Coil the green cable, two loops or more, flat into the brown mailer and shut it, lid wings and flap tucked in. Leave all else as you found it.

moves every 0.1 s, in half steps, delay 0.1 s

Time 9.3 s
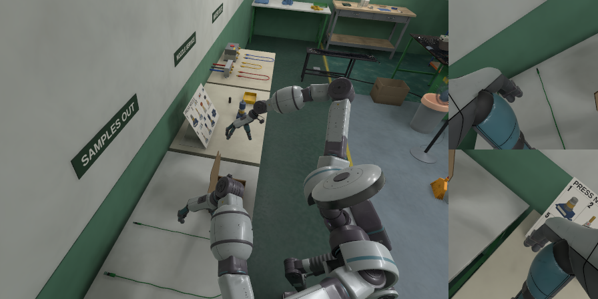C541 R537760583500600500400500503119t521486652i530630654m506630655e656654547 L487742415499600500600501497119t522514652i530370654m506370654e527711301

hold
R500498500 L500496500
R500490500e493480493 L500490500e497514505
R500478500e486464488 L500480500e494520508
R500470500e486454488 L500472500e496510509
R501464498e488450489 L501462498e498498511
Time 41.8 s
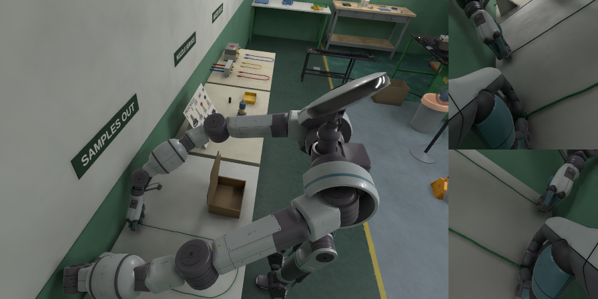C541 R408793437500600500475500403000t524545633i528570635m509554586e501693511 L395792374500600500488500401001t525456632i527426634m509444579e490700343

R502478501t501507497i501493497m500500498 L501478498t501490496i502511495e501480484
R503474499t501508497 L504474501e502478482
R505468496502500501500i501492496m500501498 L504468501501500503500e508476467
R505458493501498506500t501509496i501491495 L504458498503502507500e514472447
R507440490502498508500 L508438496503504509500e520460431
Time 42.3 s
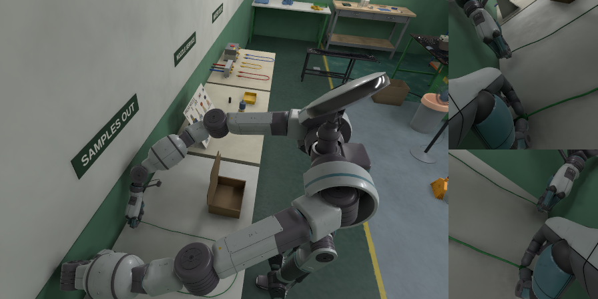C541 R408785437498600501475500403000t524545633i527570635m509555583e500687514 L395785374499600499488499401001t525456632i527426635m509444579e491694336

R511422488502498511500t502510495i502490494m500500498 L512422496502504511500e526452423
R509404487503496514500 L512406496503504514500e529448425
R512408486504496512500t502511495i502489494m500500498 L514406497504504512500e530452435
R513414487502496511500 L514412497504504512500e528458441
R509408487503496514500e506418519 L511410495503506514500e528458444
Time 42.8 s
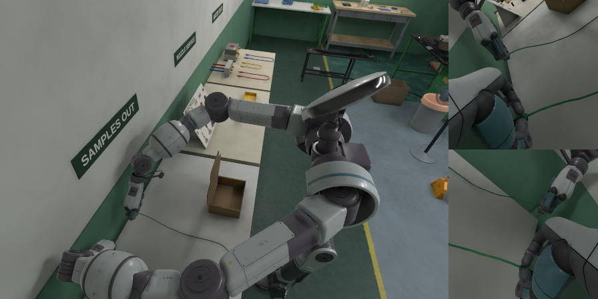C541 R409763434487599503477500403000t524545633i527570635m509555581e500667522 L397763373487599501485499401001t525456632i527427635m509444579e498681317

R509402487503496514500t502512494i502488493m500500498e510412514 L511404495503506514500e531456448
R516404484502496511500e512416511 L516404494504504512500e532458454
R520408485502498508500 L521406495503502509500e531462458
R520404485502500508500 L521404495503502507500e530462463
R518402484503500507500 L522404496503500507500e528462466
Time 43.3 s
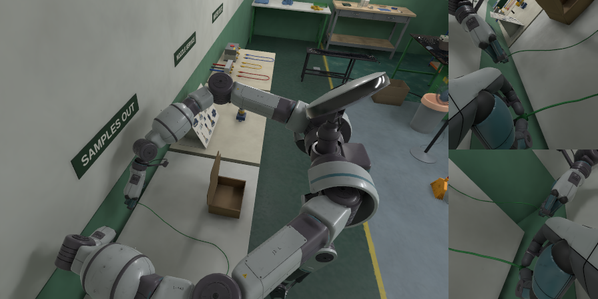C541 R412737430475597505480500402000t523545633i527570635m509555579e503644526 L400737372475597504481499402001t525456632i527427635m509444579e506670303

R522408486501500506500 L525406495503500507500e530464467
R523404484501500506500 L526402494503500507500e529466469
R526400484503500507500 L526400494501500506500e529466471
R527400482503500507500 L529402493501500506500e527468475
R524400483501500506500 L529400493503500507500e526468476
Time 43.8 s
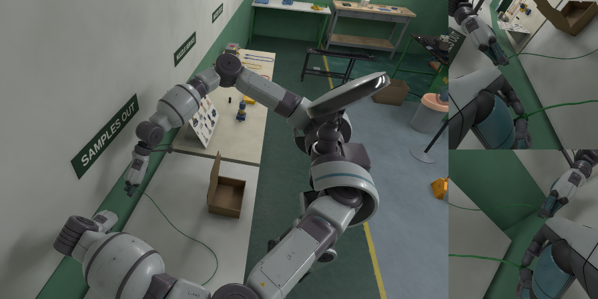C541 R418710426468595507480500402000t523545633i527570635m509555578e510622527 L407710371468595506481499402001t525456632i527427635m509444579e514660294

R524404483501500506500 L526402494503500507500e524470480
R523410484501500506500 L523408494501502506500e520472485
R519406486502500508500 L521408495501500506500e519474486
R516406487502500508500 L519408496503500507500e517474490
R516410487 L517410497e509472497
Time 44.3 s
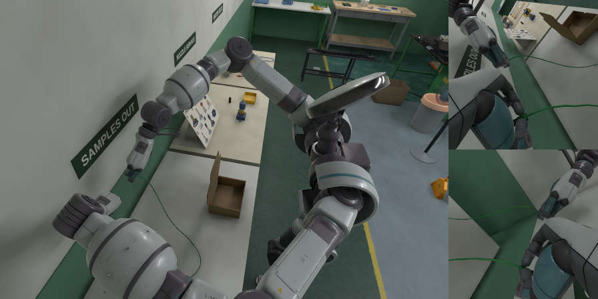C541 R424684421462592508480500402000t523545633i527570635m509555578e518604526 L413683369462592507481499402001t525456632i527427635m509444579e521652288

R512406489 L514406497e502468504
R508410491 L511410498e496468509
R506408492 L506408499e494466513
R505408493 L504408501e492464516
R505414493 L506412499e490466518
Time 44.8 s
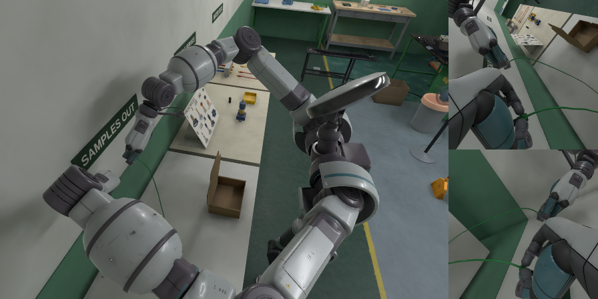C541 R427658418460591508480500402000t523545633i527570635m509555578e524595524 L417658368460591508481500402001t525456632i527427635m509444579e522643289

R505414493 L506412499e489464519
R505416493 L504418498e488466521
R503434495 L504434498t500490496i502511494e490472518
R501452496 L502452501e497478512
R498478499 L500478500
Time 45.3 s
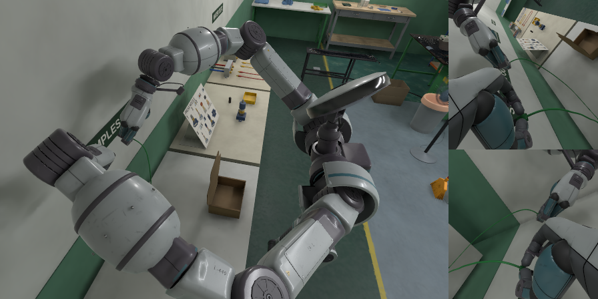C541 R429636417460591508480500402000t523545633i527570635m509555578e528589521 L419636368460591508480500402001t525456633i527427635m509444579e519634294

R498492499 L498494499
hold
hold
R500500500
hold
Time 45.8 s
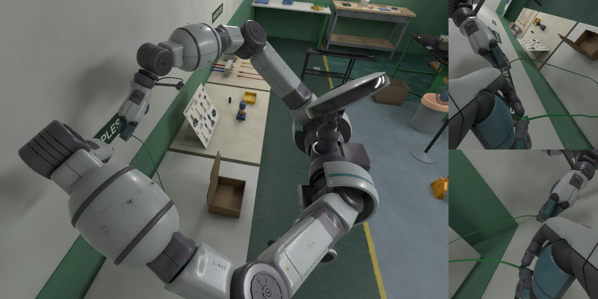C541 R429633417460591508480500402000t523545633i527570635m509555578e528588521 L419633367460591508481500402001t523457634i527428633m509444579e519633295

Lt503488494
hold
hold
hold
L500500500
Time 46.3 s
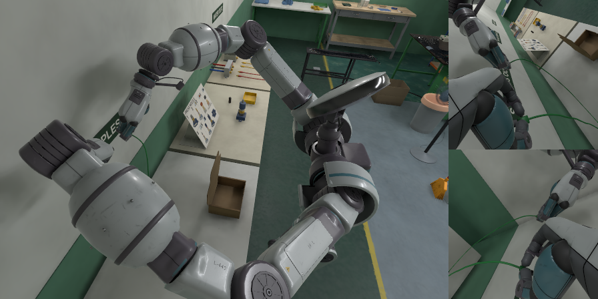C541 R429633417460591508480500402000t523545633i527570635m509555578e528589521 L419633368460591508481500402001t524458634i527428633m509444579e519633295

B495498499
B485494499
B474490498
B464487497
Li501508496 B456484496
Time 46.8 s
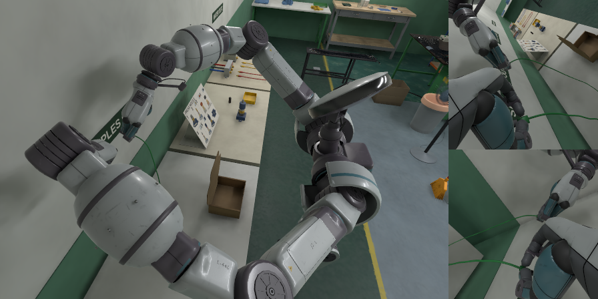C541 R432635418461592508480500402000t523545633i527570635m509555578e534589522 L422634369461592508480500402001t524458634i527428633m509444579e524633297

B448481495
B442479494
B439478494
B438477494
B438477494
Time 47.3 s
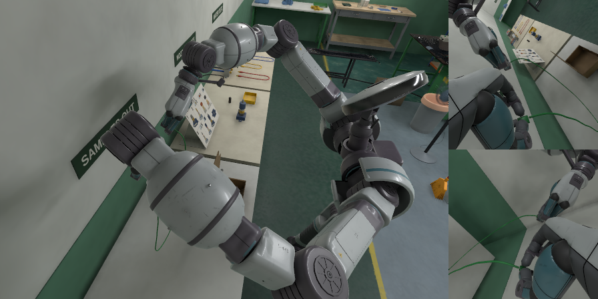C541 R464633428461591509478500402000t523545633i527570635m509555578e565589530 L453633379461591509478500402001t524458634i527428633m509444579e551633304

B439478495
Rt502511495 B443479495
B448481495
L494504498500500500500 B455483496
Lt502487493i501508497 B464486497
